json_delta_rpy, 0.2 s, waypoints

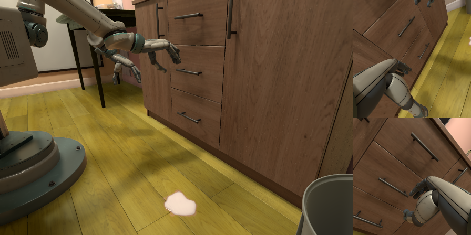R 645 155 431, 43 31 -85, 72 44 53, 39, tips 15 20 122, 21 74 123, 4 75 123, -12 76 119, -27 76 107. L 416 311 335, -1 0 -100, -98 -21 1, 93, tips 15 10 122, 21 -103 119, 4 -105 123, -13 -106 119, -28 -102 98. Camera 751 -608 533, -10 92 -38, 99 10 -3

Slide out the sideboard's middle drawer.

{"right": {"position": {"x": 10.0, "y": 48.8, "z": 3.8}, "rotation": {"roll": 2.3, "pitch": -4.6, "yaw": 3.4}, "thumb": {"thumb_x": 0.1, "thumb_y": 0.0, "thumb_z": 0.1}, "index": {"index_x": 0.0, "index_y": 0.2, "index_z": 0.0}, "middle": {"middle_x": 0.0, "middle_y": 0.3, "middle_z": 0.1}, "ring": {"ring_x": 0.0, "ring_y": -0.2, "ring_z": 0.0}, "little": {"little_x": -0.1, "little_y": 1.4, "little_z": -0.1}}, "left": {"position": {"x": 0.0, "y": 0.0, "z": -0.2}, "rotation": {"roll": -0.1, "pitch": 0.0, "yaw": 0.0}}}
